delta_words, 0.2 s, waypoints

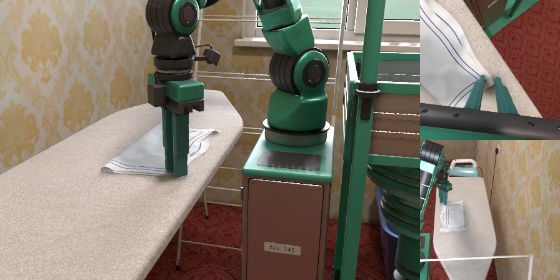R -61 314 773, 0 100 1, 51 1 -86, 25. Camera 1171, 0 32 95, 100 0 0

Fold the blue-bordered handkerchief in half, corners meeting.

R right 0 tipaway 0
